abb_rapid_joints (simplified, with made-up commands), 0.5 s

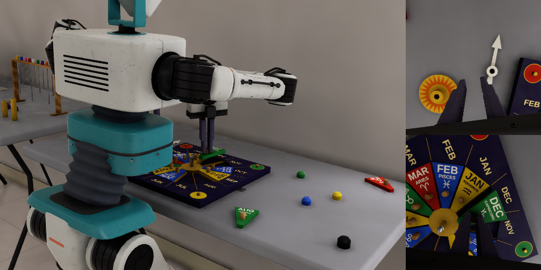R joints 81 15 -89 98 -103 89 25, 422 -7 72, 6 0 -100, 85 -53 5, 11. L joints 105 56 -118 106 88 -70 68, 470 297 77, 10 3 -99, 32 -95 0, 30. Torso joints 298. Base. Camera -773 -906 573, 76 58 -29, 62 -79 4
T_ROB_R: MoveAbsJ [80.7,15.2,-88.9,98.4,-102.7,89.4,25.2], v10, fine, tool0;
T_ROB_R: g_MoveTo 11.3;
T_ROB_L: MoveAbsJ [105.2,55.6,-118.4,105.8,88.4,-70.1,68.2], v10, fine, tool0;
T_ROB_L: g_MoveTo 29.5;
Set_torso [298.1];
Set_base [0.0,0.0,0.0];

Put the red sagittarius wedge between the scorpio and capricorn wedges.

T_ROB_R: MoveAbsJ [79.8,13.9,-89.8,97.1,-104.1,88.6,26.5], v30, fine, tool0;
T_ROB_R: g_MoveTo 0.3;
T_ROB_L: MoveAbsJ [102.0,57.7,-116.4,84.8,91.9,-68.0,43.1], v300, fine, tool0;
Set_base [-0.1,0.0,0.0];
